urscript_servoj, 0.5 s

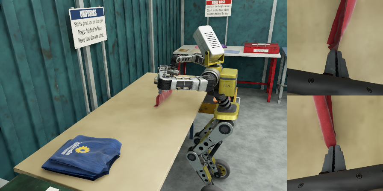R joints 92 51 -81 117 88 -85 -25, 430 -152 957, 22 17 -96, 97 0 22, 2. L joints 101 42 -91 115 90 -79 -17, 428 103 955, 22 -16 -96, -98 0 -22, 2. Torso joints 349. Base. Camera -182 1711 1620, 40 -84 -37, -91 -41 -5
servoj([1.5995, 0.8876, -1.4096, 2.0393, 1.5362, -1.4788, -0.4380]) # right
rq_move(251) # right
servoj([1.7544, 0.7298, -1.5966, 2.0072, 1.5697, -1.3856, -0.2964]) # left
rq_move(250) # left
set_torso([0.349])
set_base([0.000, 0.000, 0.0000])

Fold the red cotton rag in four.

servoj([1.5600, 0.9306, -1.4609, 2.1682, 1.4889, -1.4497, -0.3517]) # right
rq_move(255) # right
servoj([1.7080, 0.7520, -1.6309, 2.1294, 1.5164, -1.3698, -0.1903]) # left
rq_move(255) # left
set_torso([0.350])
